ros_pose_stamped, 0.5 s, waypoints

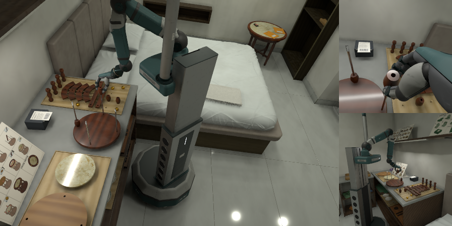R 319 350 1047, -14 45 -88, 95 30 0, 28, tips 16 24 124, 25 67 126, 6 68 125. Base. Camera -781 835 2048, 49 -51 -71, -63 -77 11
pose: {position: {x: 0.3188, y: 0.3504, z: 1.0469}, orientation: {x: -0.575, y: -0.782, z: -0.143, w: 0.194}}
gripper: {position: 0.0283}
thumb: {thumb_x: 0.0161, thumb_y: 0.0241, thumb_z: 0.1243}
index: {index_x: 0.0249, index_y: 0.0668, index_z: 0.1256}
middle: {middle_x: 0.0064, middle_y: 0.0679, middle_z: 0.1250}
base: {forward: 0.0000, left: 0.0000, turn_left: 0.000}

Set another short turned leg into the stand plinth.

pose: {position: {x: 0.3198, y: 0.3520, z: 0.9588}, orientation: {x: -0.575, y: -0.782, z: -0.143, w: 0.194}}
gripper: {position: 0.0133}
thumb: {thumb_x: 0.0169, thumb_y: 0.0368, thumb_z: 0.1214}
index: {index_x: 0.0238, index_y: 0.0608, index_z: 0.1242}
middle: {middle_x: 0.0062, middle_y: 0.0626, middle_z: 0.1232}
base: {forward: 0.0003, left: 0.0000, turn_left: 0.000}
